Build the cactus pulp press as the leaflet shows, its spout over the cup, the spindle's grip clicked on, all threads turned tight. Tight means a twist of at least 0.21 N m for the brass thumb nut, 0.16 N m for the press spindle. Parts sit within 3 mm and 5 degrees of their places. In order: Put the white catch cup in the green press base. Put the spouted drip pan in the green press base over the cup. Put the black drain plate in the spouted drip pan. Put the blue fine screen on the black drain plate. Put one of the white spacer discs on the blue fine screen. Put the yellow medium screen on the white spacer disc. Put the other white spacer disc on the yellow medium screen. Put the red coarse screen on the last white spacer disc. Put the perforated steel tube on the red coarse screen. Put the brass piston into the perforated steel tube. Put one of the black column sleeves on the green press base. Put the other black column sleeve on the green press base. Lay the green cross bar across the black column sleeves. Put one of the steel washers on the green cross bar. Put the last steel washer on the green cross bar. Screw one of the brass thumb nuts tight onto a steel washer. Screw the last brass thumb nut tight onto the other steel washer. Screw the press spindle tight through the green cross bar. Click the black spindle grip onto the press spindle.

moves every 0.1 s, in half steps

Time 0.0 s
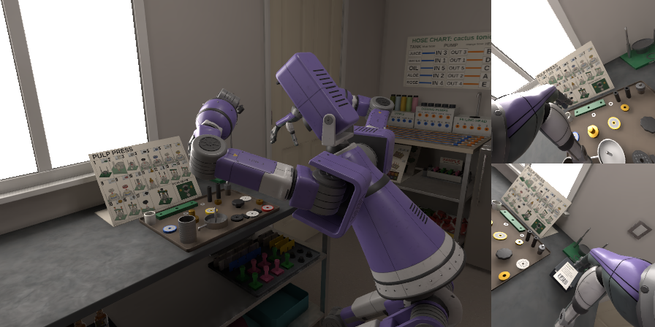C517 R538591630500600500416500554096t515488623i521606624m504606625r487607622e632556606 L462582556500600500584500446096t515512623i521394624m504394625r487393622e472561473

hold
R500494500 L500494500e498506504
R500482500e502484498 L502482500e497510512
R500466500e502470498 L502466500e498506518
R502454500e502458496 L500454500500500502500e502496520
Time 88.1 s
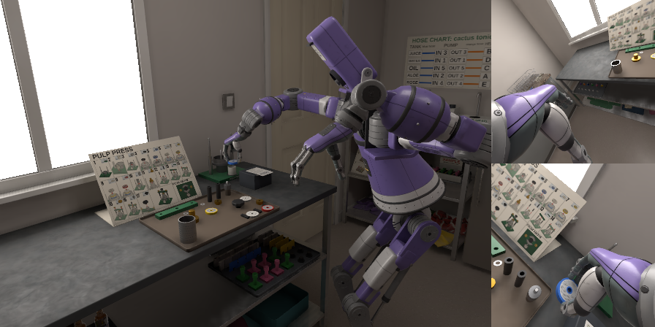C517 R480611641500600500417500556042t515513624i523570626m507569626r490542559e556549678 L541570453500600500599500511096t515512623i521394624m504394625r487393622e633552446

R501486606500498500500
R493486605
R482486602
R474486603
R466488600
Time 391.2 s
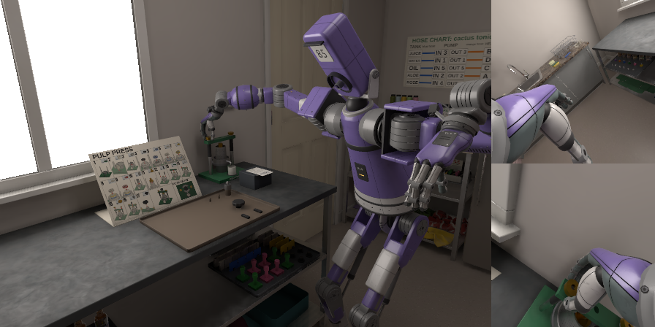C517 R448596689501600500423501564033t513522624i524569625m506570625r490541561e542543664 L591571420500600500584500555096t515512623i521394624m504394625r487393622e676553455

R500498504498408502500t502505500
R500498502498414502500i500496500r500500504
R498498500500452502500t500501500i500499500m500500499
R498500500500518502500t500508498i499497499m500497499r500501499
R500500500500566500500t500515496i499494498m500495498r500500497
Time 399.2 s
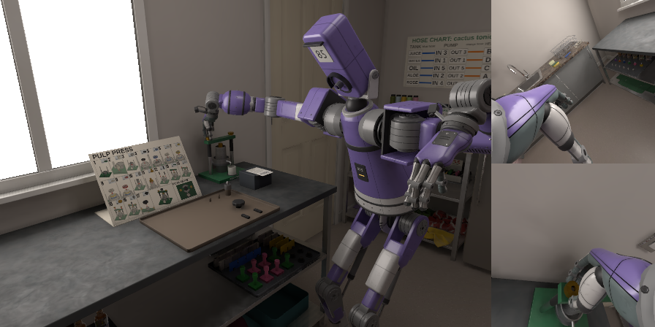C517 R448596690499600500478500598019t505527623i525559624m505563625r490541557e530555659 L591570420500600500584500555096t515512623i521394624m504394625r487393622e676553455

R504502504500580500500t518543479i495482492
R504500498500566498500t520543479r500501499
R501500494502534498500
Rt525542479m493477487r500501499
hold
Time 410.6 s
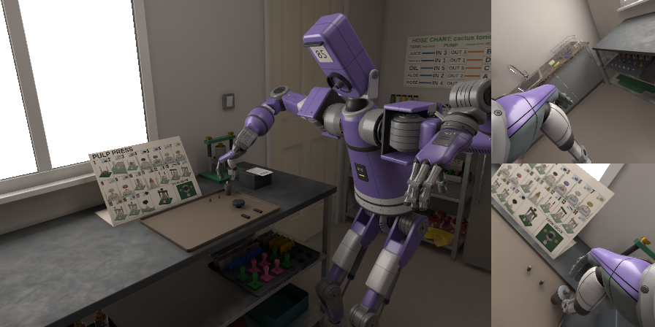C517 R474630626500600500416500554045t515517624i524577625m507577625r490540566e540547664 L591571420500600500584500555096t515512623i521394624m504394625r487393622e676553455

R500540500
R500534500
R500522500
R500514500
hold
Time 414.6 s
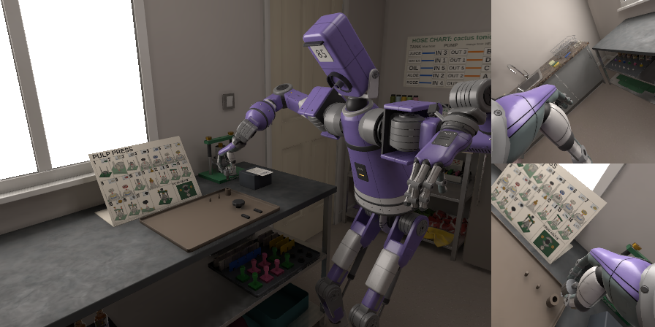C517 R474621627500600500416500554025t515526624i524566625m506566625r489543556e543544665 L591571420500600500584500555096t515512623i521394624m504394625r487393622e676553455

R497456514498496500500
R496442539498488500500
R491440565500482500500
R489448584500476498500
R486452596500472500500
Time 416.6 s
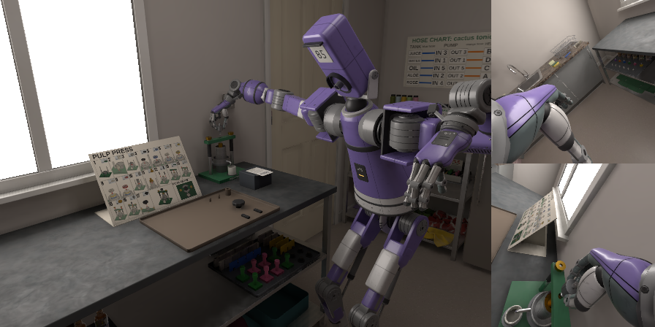C517 R462585702500600499402500479025t515526624i524566625m506566625r489543556e540549664 L591570420500600500584500555096t515512623i521394624m504394625r487393622e676553455

hold
hold
hold
hold
R500506500
R500514498
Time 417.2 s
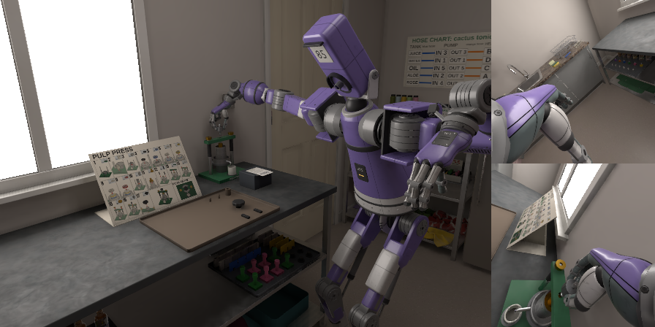C517 R462586702500600500402500479025t515526624i524566625m506566625r489543556e541549664 L591571420500600500584500555096t515512623i521394624m504394625r487393622e676553455

R498516498
R498512500
R500510500
R500508500
hold
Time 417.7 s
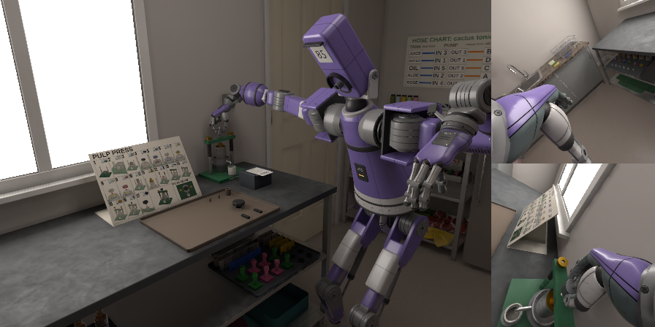C517 R462589702500600500402500479025t515526624i524566625m506566625r489543556e541549665 L591571420500600500584500555096t515512623i521394624m504394625r487393622e676553455

hold
hold
R502508500t502518495i498490497m500492497r500501500
R504518502
R502516502
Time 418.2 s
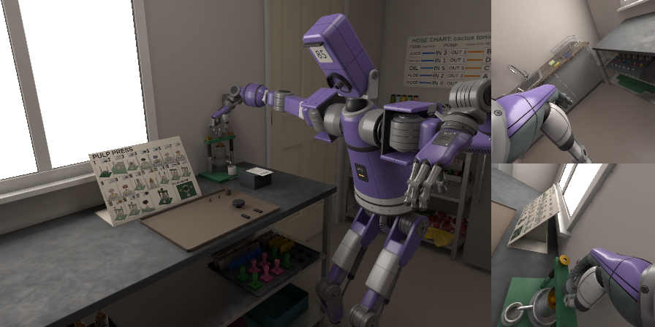C517 R462592702500600500402500479025t515526624i523566625m507566625r489543556e542550665 L591571420500600500584500555096t515512623i521394624m504394625r487393622e676553455

R500510502500504500500
R500504502502532500500
R502500502502564500500
R502500500500580500500e559434506
R502500500500582500500
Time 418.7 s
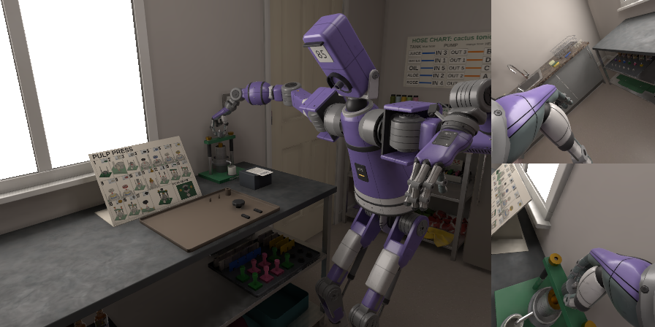C517 R462593702501600500403501525024t515527624i524566625m507566625r489544556e552542667 L591570420500600500584500555096t515512623i521394624m504394625r487393622e676553455

R502498500500584500500
R502498500500586502500
R500498500500590502500
R500498500500592500500
R500498500500600500500
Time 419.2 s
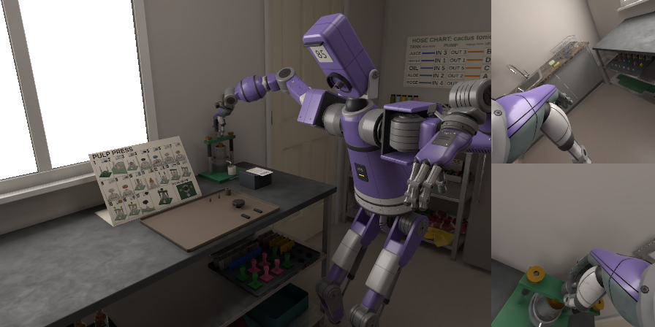C517 R462593702500600499452501588025t515527624i524566625m507566625r489544556e546526660 L591571420500600500584500555096t515512623i521394624m504394625r487393622e676553455

R500500500502608500500t501514497i499492498m500493498e420504462
R500498500502596500500t500505499i500497499m500498499
R500498500500582500500t500499500i500501500m500501500
R500500500500568500500i500502500m500501500
R500500500500518500500t501499500i499502500m500502500e479508488
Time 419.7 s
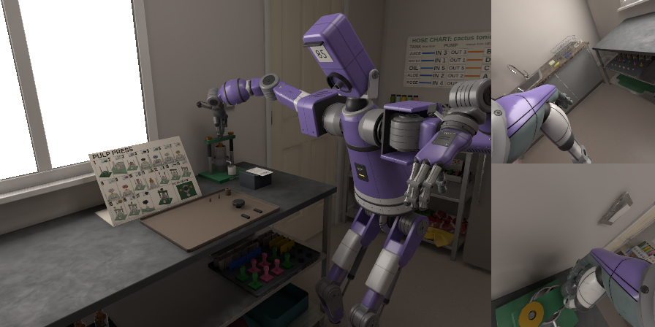C517 R462593703500600500525500597028t514524624i524568625m507568625r489544556e527532652 L591571420500600500584500555096t515512623i521394624m504394625r487393622e676553455

R500500500500460500500t501498500i500503500m500502500
R502498500500428500500m500502500e565460527
R504500500500410500500
R502502500500396500500i500501500r500498504
R500502500500396500500r500499505
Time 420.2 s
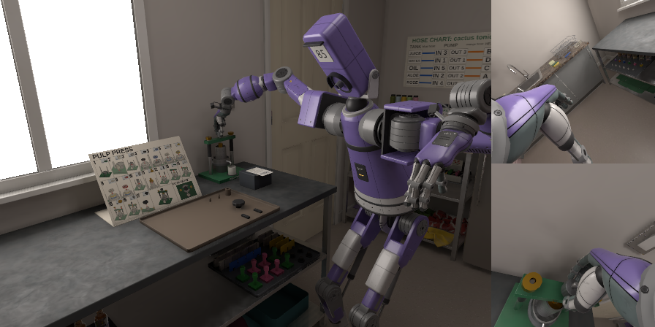C517 R462593702500600500452500588033t515523624i524570625m507570625r489542558e542525658 L591571420500600500584500555096t515512623i521394624m504394625r487393622e676553455

R500500502500402500500r500499505
R500500502500408500500r501499505
R500502500500414500500m499501500r501499505
R500500500500414500500t500501500i500499500m499498500r501498505
R500500500500416500500t500505500i500495500m500495500r500499503
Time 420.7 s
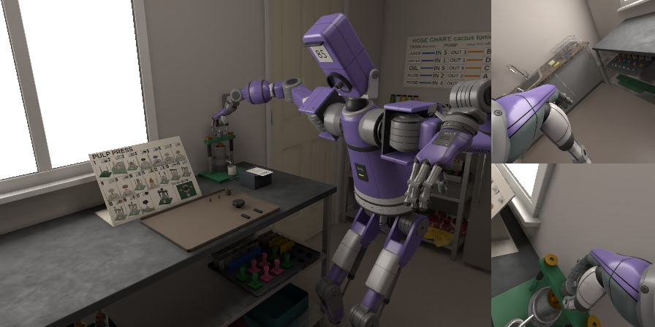C517 R462593703500600500405500532033t515523624i524570625m506570625r490541565e553538667 L591571420500600500584500555096t515512623i521394624m504394625r487393622e676553455

R500500502500418500500
R498500500502426500500t500505500i500495500m500496500
R500500498500472500500t500502499i500497499m500498499
R502500498500534498500t501510497i499495498m500496498r500500498e531486509
R504500500500570498500t502519495i499493498m500493497r500500497
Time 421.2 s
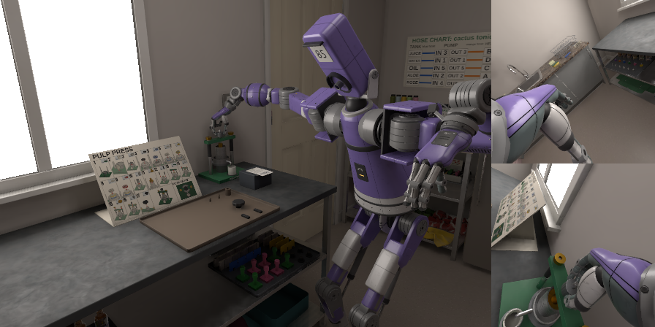C517 R462593703501600499400501506026t514526624i524567625m507567625r490540565e549547667 L591570420500600500584500555096t515512623i521394624m504394625r487393622e676553455

R502500500502578502500t503520494i498491497m499491496
R500498500502584502500t503519495i499490498m499490496r500500497
R500498500500586500500r500500497
R500498500500588500500
R498498500500592500500i498490497r500500497
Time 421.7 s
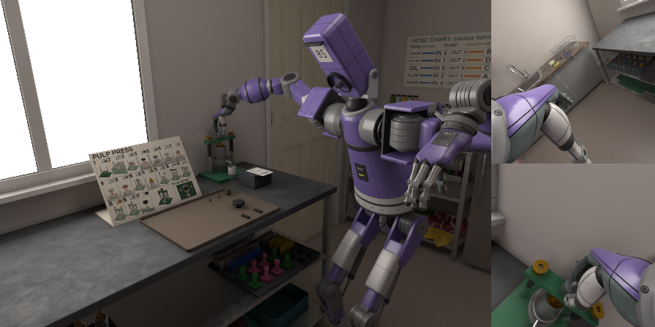C517 R462593702501600500433501574024t515527624i525567626m506566625r490540561e551532664 L591570420500600500584500555096t515512623i521394624m504394625r487393622e676553455

R498498500500598502500
R498498500500606502500t502517495i498491497m500492497r500500498
R498498500500594502500t501508498i499496499m500496499r500501500
R498498500500574500500t501500500i501501500m500501500r500500502e437530476
R500498500500558500500t501499500i501502500r500500502
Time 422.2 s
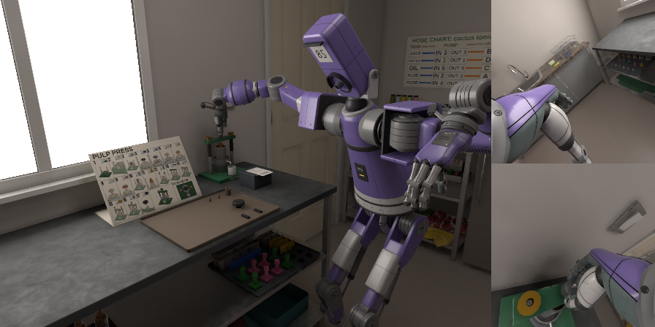C517 R462593703500600500506500600027t513525624i525567625m506567625r490541560e535534658 L591571420500600500584500555096t515512623i521394624m504394625r487393622e676553455

R500498500500550500500t502499500i500503500m500502500
R500500500500538500500t501499500i500503500m500502500
R500502500500502500500t501499500m500503500
R500500500500470500500t500499500m500502500e532486517
R502500500500454500500
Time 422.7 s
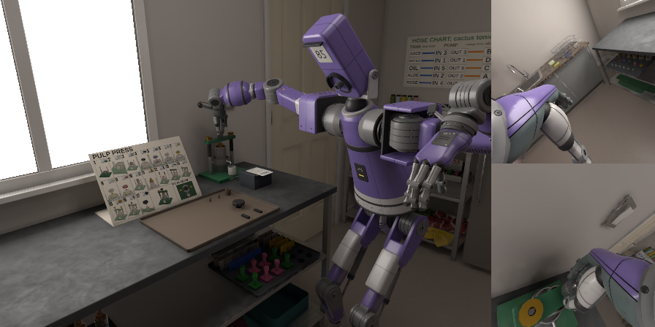C517 R462593703500600500516500599031t515524624i525570625m506570625r490540561e531537656 L591571420500600500584500555096t515512623i521394624m504394625r487393622e676553455

R502500500500452500500i500501500r500500502
R500500500498440500500
R500500500498414500500i499501500r500500503e564462519
R502500500500400500500t501500500m500501500r500500503
R504500502500400500500i499500500
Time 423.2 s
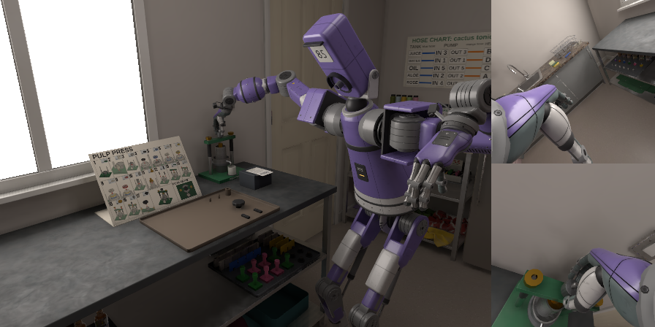C517 R462593702500600500444500583033t515523624i524571625m506570625r490540564e546529662 L591571420500600500584500555096t515512623i521394624m504394625r487393622e676553455

R500502500500406500500r500500502
R498500502500410500500
R498500502500414500500
R500500502500418500500t500504500i500496500m501496500
R500500500500418500500t500505500i500495500m501495500
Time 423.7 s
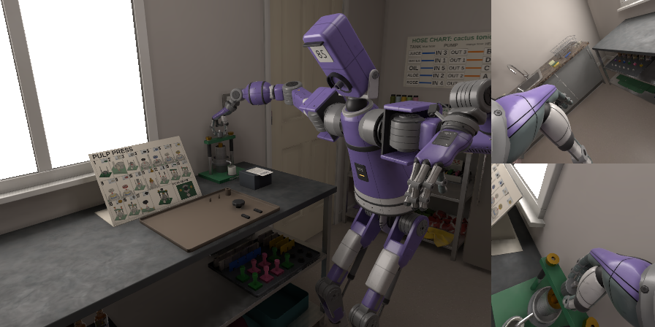C517 R462593703500600500402500518030t515525624i524569625m506569625r490540566e553541668 L591571420500600500584500555096t515512623i521394624m504394625r487393622e676553455

R500498500500418500500i500495500m500495500
R500500498500444500500t500501500i500499500m500499500e447546491
R500502498500504500500t500509498i499495499m500497499r500500499
R502500500502554500500t501517495i499493498m500494497r500500497
R504500500502578500500t502521494i499491497m499492496
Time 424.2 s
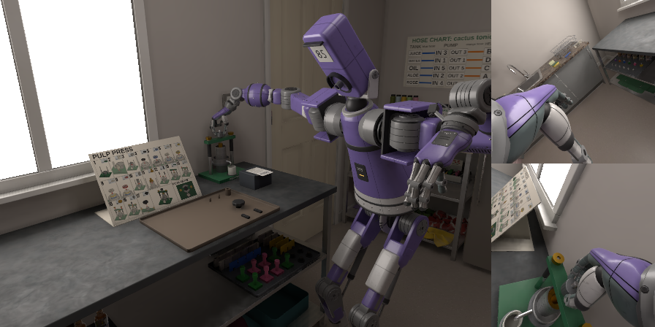C517 R462593703500600500401500513025t514528624i524568625m506567625r490540564e551547668 L591570420500600500584500555096t515512623i521394624m504394625r487393622e676553455

R500500500500584500500t503520494i499489497m499489496r500500497
R498498500500586500500t503518495r500500497
R498498498500588502500m500490497
R500498498500592502500i498489497r500500497
R498498500500600502500
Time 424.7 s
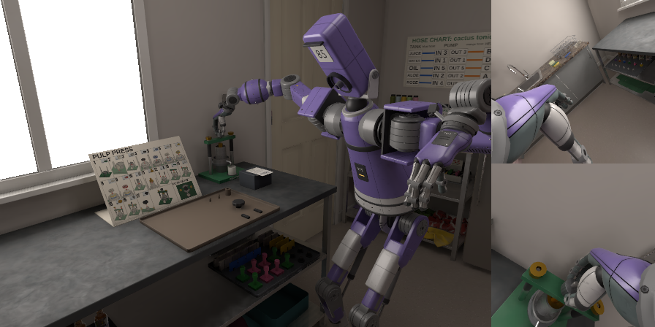C517 R462593702500600500434500575024t515527624i524567625m506566625r490540560e551534665 L591570420500600500584500555096t515512623i521394624m504394625r487393622e676553455

R496498500500608500500t503519494r500501497
R498498500500596500500t502511497i499494498m500495498r500500499
R500498500500568502500t501502500i501500500m500499500r500500501
R500498500500540502500t501500500i500502500m500501500e470546497
R500498500500530500500t501499500i500503500m500502500
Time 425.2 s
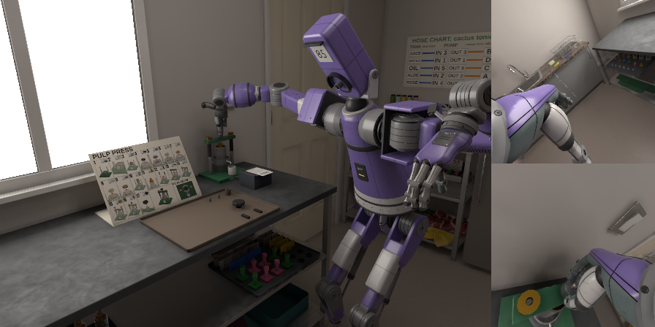C517 R462593703500600500499500600027t513525625i525567625m506566625r490541559e537541661 L591570420500600500584500555096t515512623i521394624m504394625r487393622e676553455

R498500498500530500500t502499500i500503500m500503500r500500501
R500502502500530498500t501499499i500503500m500503499e467562487
R502504504498528500500t501499500m500502500e462588484
R504506504498530500500i500501500e455590471
hold
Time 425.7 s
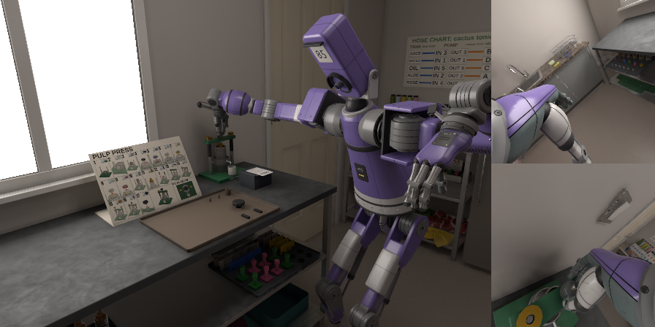C517 R462593703499600499527501596034t515521625i524571625m506570625r490541560e528559658 L591571420500600500584500555096t515512623i521394624m504394625r487393622e676553455

R498498496502492498500
R498498496502472498500t500502499
R498496496500464500500
R502498496498464500500
R502502498498464500500e537440510
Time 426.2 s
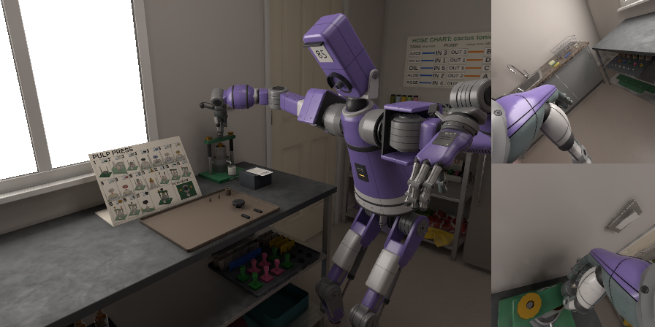C517 R462593702500600501502499600032t515523624i525571625m506570625r490541560e535545661 L591571420500600500584500555096t515512623i521394624m504394625r487393622e676553455

R500502500498460500500r500500501
R500498502498432500500t500499501m500501500r500500503
R502498500498406500500i499500500r500500504
R504500502498398500500r500500504
R502500500498400500500
